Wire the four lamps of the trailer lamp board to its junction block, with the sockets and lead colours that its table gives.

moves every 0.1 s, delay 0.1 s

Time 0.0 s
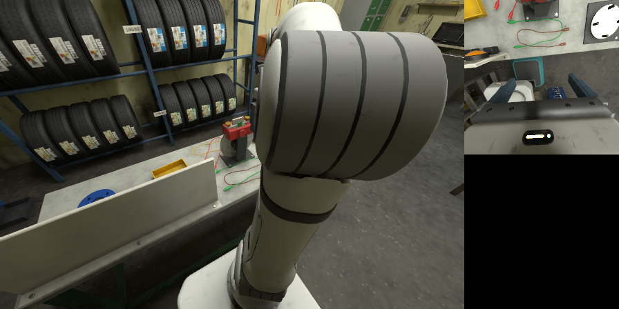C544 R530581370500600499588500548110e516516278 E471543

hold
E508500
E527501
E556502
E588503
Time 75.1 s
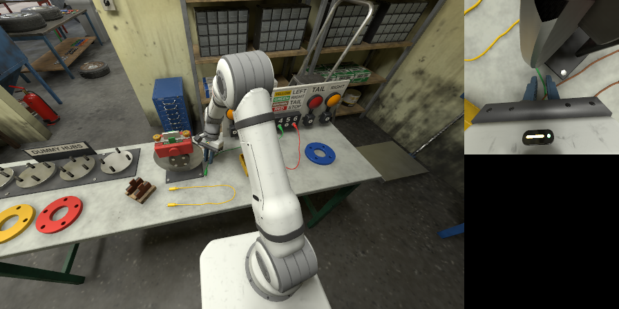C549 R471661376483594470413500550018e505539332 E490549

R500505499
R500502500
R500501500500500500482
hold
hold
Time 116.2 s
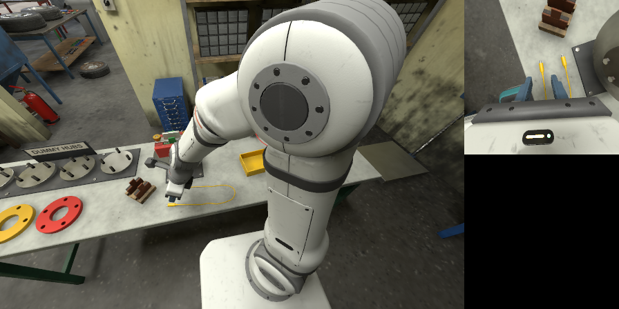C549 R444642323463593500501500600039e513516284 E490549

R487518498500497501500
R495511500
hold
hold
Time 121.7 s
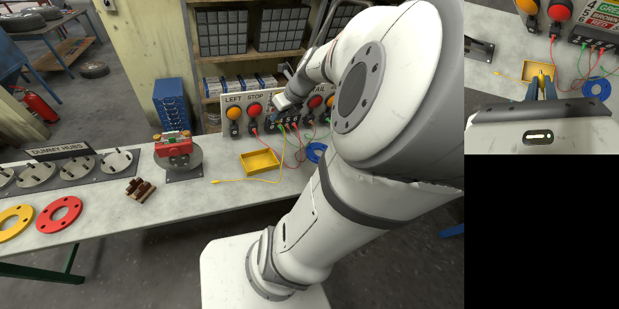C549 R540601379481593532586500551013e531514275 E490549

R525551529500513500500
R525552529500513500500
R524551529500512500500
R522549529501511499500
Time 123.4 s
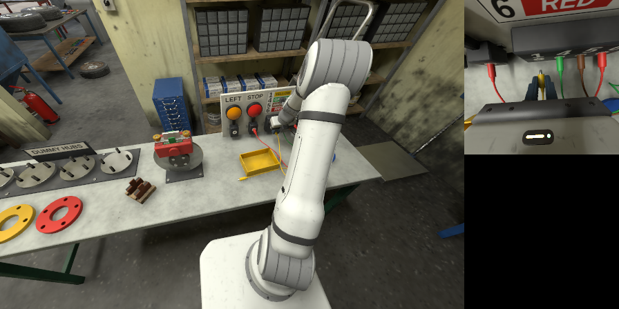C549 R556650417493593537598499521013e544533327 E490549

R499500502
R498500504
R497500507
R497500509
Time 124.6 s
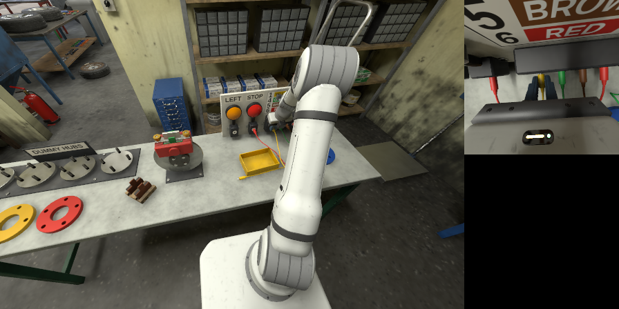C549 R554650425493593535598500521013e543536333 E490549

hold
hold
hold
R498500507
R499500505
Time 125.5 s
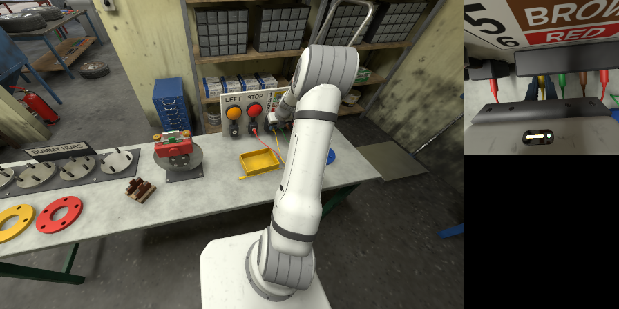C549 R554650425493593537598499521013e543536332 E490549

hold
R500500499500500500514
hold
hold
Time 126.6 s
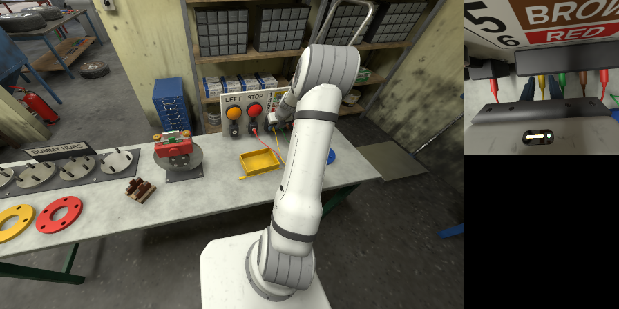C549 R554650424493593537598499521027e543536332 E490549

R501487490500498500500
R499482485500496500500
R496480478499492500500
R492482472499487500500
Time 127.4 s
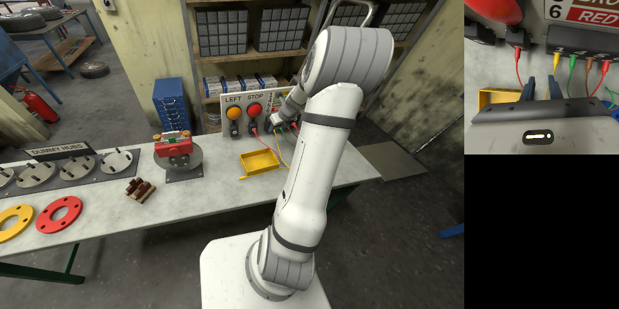C549 R549638407483593532587500548027e541526317 E490549

R479496463499473499500
R477499464499473499500
R476502466499473499500
R475505467499473499500
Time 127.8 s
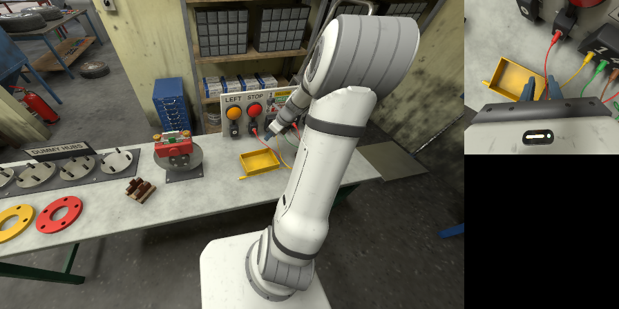C549 R540636391473594522562499579027e539522308 E490549

R474507467499474499500
R474508467499474499500
R474508467499473499500
R475508467499473499500
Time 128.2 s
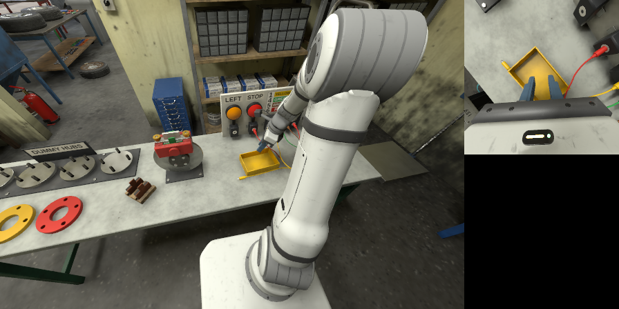C549 R529639377468594509526499597027e536520304 E490549

R475508467500474499500
R475508467500474499500
R477510470499476499500
R480512474499478500500
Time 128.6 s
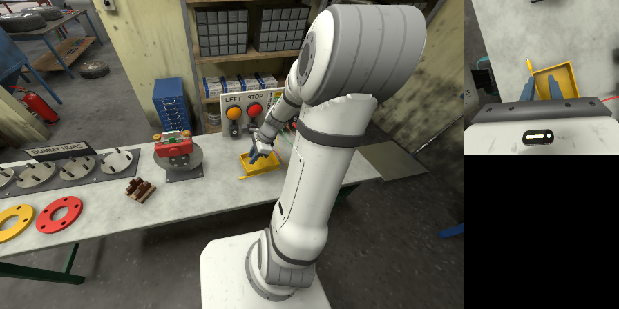C549 R518643363469595496486500599027e532519301 E490549

R485513480500483500500
R489513486500489500500
R494511493500494500500
R498509498
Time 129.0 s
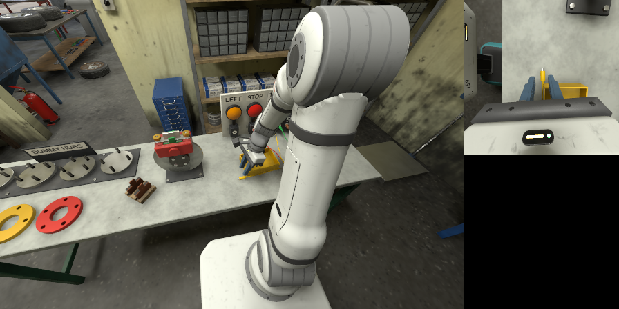C549 R511648354471595488461500592027e529519302 E490549

hold
R501501500
hold
hold
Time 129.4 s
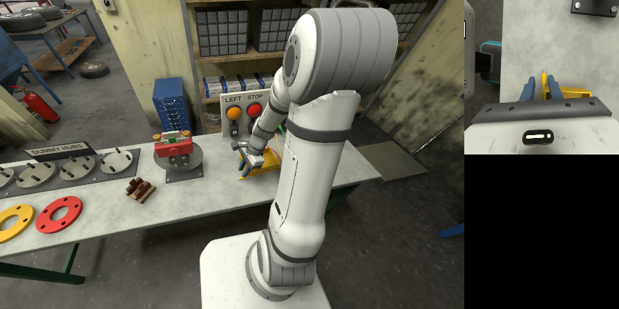C549 R510650353472595487459500591027e528520304 E490549

R500505501
R499510501
R499517502
R500522503
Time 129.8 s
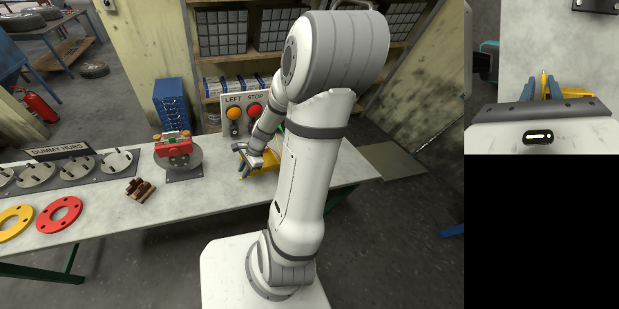C549 R510653353472595487459500591027e528521306 E490549

R500522502
R500518501
R500511500
R500506500
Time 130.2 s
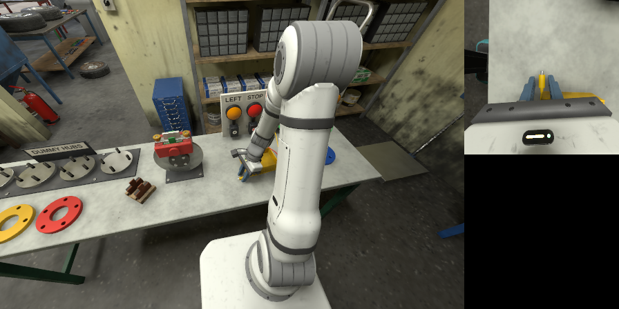C549 R510662354472595487459501591027e528524315 E490549

hold
R500501500
R500501500500500500473
hold
hold
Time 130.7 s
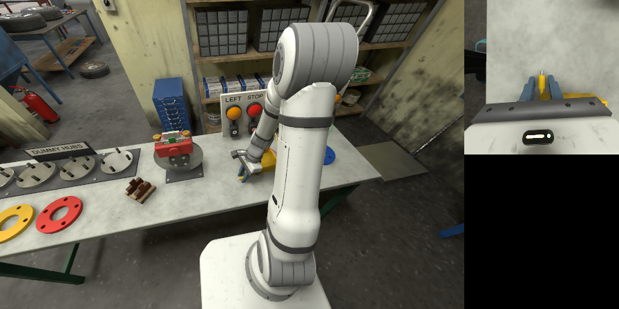C549 R510663354472595487459500591024e528525317 E490549

hold
hold
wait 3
R499496499
R499490498
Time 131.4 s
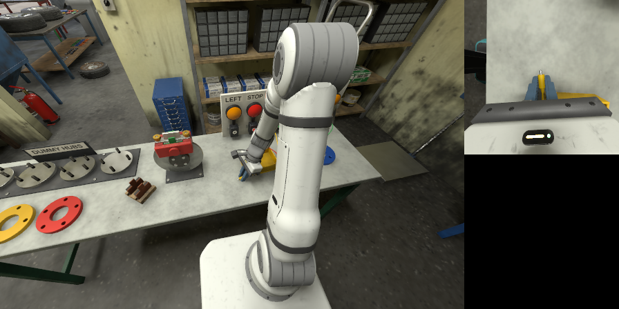C549 R510663354472595487459500591013e528525317 E490549

R498480497500503500500
R498471496500507500500
R497462496500512500500
R496455497500518500500
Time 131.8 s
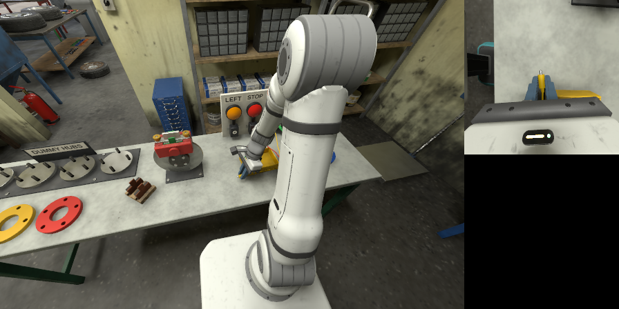C549 R509655353471595489464500593013e528521308 E490549

R496451499500523500500
R497449503500526500500
R498450509500527501500
R498453515500528501500
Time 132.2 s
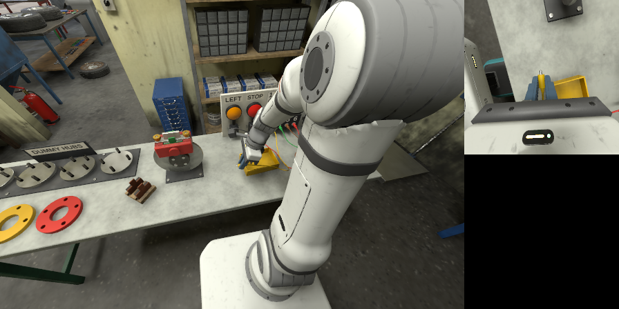C549 R508634353470595499496500600013e529515285 E490549

R499456522500528500500
R499461529499528500500
R499472536500528501500
R500484541500528501500
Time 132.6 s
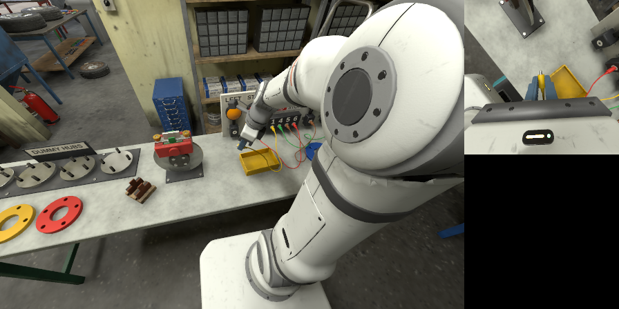C549 R508615362472595511537500593013e529514274 E490549

R500501541500528500500
R500516539500528500500
R500529533501529500500
R501539526501529500500
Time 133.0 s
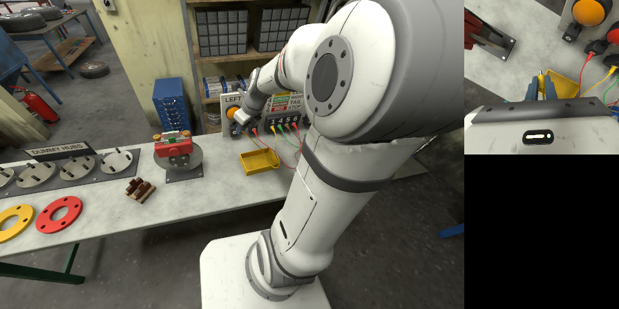C549 R508614379479595522571500570013e528515284 E490549

R502545519500527500500
R502548517500525500500
R500545519501521500500
R498540522501515500500
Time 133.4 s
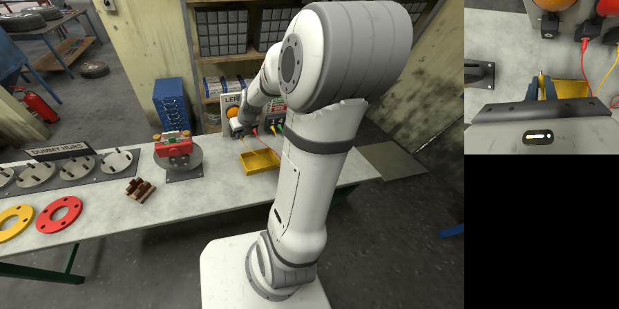C549 R508633389489595529593500536013e525518300 E490549

R496532527500509500500
R495525529500504500500
R494516526
R495510521
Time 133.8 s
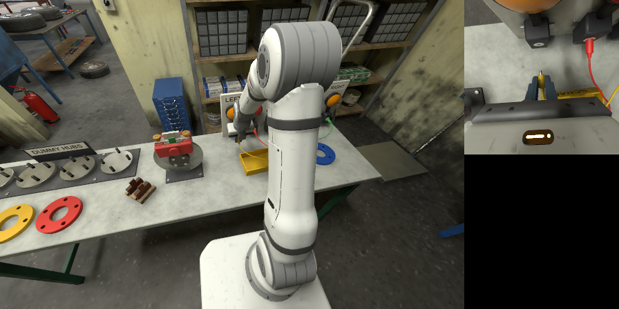C549 R507648400494595530598499521013e521526317 E490549

R497504515
R498501509
R499499503
hold
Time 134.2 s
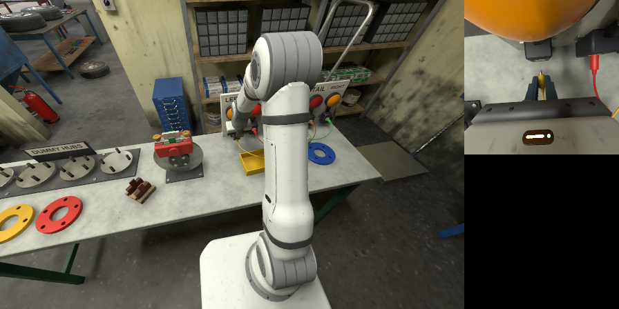C549 R505650407494595530598499521013e520529323 E490549

R500499500
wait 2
R500499502
R500499504
R499499506
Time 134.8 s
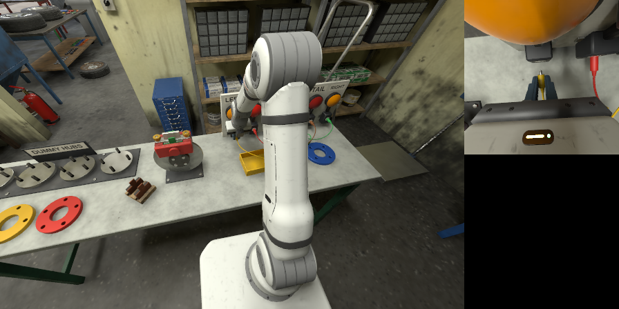C549 R505650408494595531598499521013e520529323 E490549

R499499507
R499499508
R499500508
R498500508
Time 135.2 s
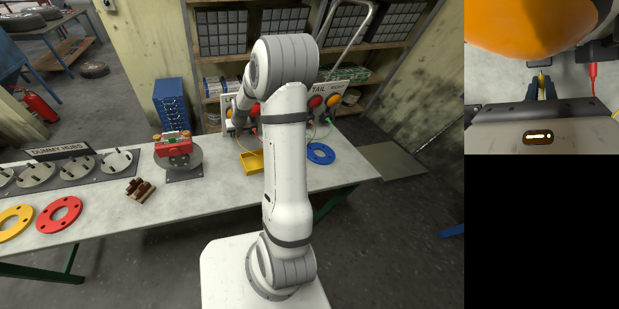C549 R505650411494595531598499521013e520531325 E490549

R498499508
R498499509
R498499510
R498499511
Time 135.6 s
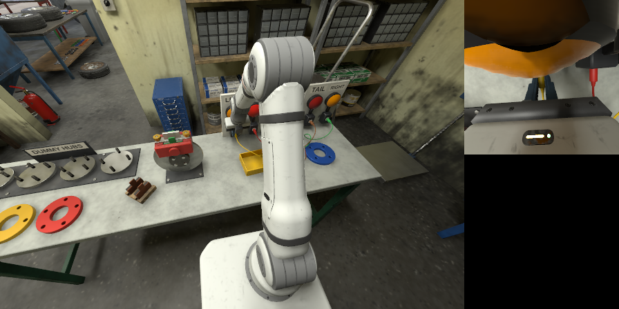C549 R504650413494595529598499522013e519532327 E490549

R498499510
hold
hold
R499499506
R499499504
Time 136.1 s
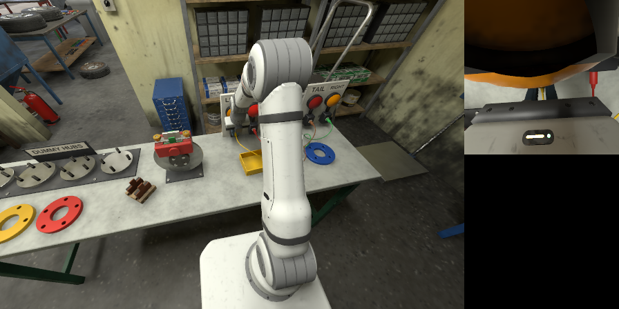C549 R504650415494596529598499522013e519533328 E490549

R500499502
R501499500
hold
R501499499
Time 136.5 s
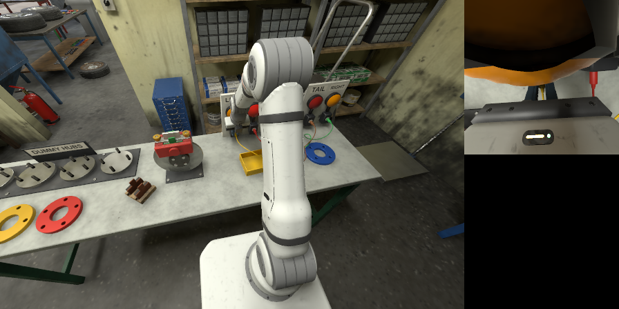C549 R504650414494595530598499522013e519532327 E490549

hold
hold
R501499499500501500514
hold
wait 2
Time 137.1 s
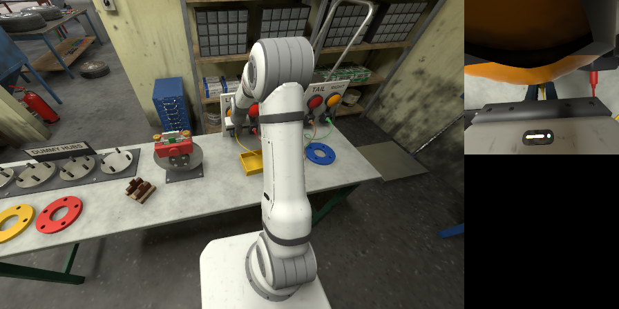C549 R504650414494595530598500521017e519532327 E490549

hold
hold
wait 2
R500496498
R501492495500500500503
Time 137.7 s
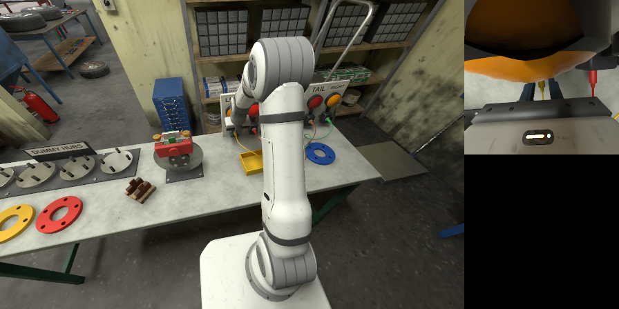C549 R504650414494595530598499521027e519532327 E490549

R503484489
R506476484499500500513
R511468477498502500500
R516463471497503499515
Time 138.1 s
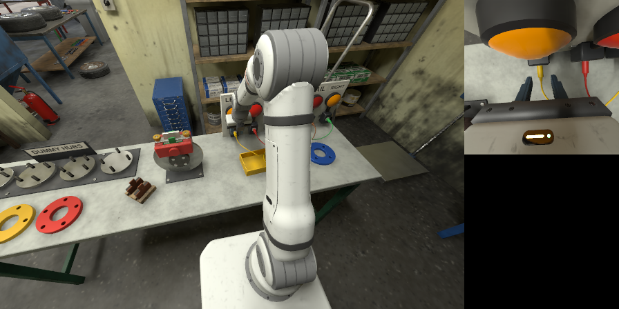C549 R506642408494595530598500520040e521528320 E490549

R521460467496504499500
R526460465495505499511
R532462466495505499500
R538466467494505499500
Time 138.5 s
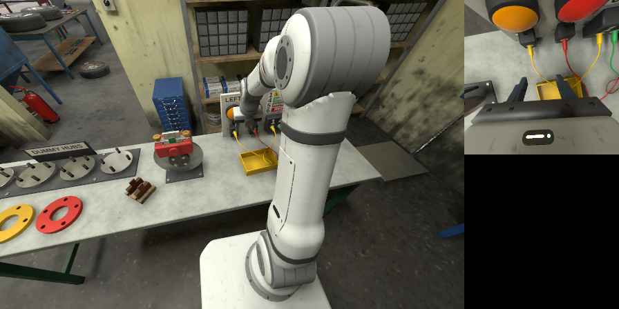C549 R516625394497597525599499514059e525519303 E490549

R543469470494505500500
R547472471494505500500
R549473471494505499500
R550473472494506499500
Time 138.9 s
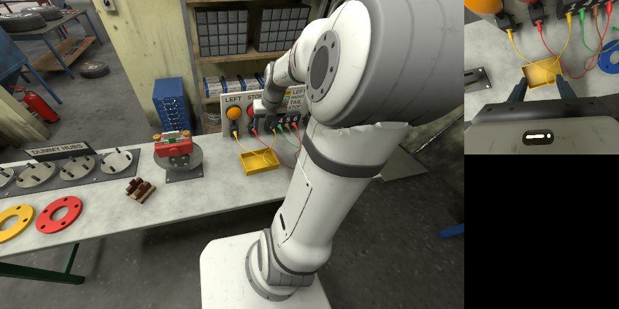C549 R534611381499599517600500507059e530515287 E490549

R550473473495506499500
R549474473495505499500
R544476475495505499500
R538480479495504500500
